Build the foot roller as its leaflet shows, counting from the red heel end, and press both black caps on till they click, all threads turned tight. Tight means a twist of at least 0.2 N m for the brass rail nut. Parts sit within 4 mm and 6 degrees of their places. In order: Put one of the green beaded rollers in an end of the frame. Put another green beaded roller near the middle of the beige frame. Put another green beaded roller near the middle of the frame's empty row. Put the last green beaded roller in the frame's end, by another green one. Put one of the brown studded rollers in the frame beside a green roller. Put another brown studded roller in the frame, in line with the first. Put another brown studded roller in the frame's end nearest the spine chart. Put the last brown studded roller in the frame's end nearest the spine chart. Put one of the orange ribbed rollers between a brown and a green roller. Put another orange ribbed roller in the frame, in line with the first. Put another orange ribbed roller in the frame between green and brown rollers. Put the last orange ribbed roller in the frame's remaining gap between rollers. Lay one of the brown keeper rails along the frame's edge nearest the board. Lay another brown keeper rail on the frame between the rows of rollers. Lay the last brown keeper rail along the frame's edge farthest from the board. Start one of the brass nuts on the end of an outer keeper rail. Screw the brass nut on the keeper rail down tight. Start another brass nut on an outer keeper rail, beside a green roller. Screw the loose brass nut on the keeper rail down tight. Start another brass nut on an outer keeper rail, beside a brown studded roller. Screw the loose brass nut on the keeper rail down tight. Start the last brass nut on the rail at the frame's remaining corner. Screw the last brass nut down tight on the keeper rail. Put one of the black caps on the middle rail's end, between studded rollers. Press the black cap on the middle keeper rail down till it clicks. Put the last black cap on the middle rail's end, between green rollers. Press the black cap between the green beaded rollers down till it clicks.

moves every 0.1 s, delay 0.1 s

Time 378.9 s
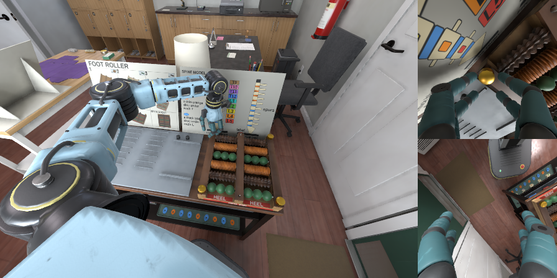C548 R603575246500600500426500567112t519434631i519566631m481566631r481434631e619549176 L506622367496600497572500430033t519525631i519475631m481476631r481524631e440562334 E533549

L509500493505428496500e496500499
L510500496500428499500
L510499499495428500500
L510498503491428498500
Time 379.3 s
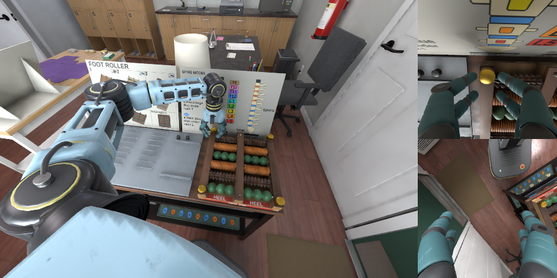C548 R603575246500600500426500567112t519434631i519566631m481566631r481434631e619549176 L509623365501600498600499507033t519525631i519475631m481476631r481524631e439562334 E533549

L509498504490428496500
L505498507491428494500
L500498509492428492500
L495498509494428490500
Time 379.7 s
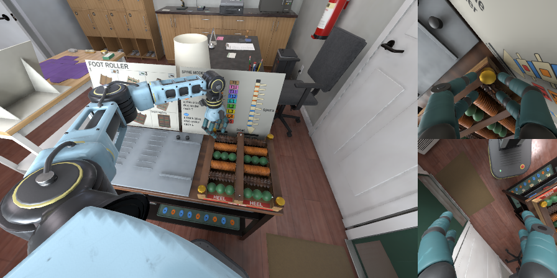C548 R603575246500600500426500567112t519434631i519566631m481566631r481434631e618549176 L512622367513599492561499580033t519525631i519475631m481476631r481524631e438564333 E533549

L491498508496428488500e467499489
L492498505498428490500e469495489
L495498502500428493500
L499499502500428497500
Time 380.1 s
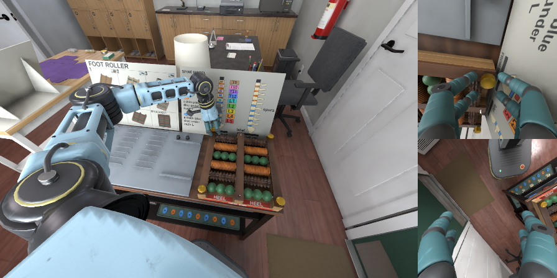C548 R603575246500600500426500567112t519434631i519566631m481566631r481434631e619549177 L510621370525596509470499595033t519525631i519475631m481476631r481524631e429563330 E533549

L501499503500428498500
L502499504500428499500
L500499503501428500500
L498499503501434500500
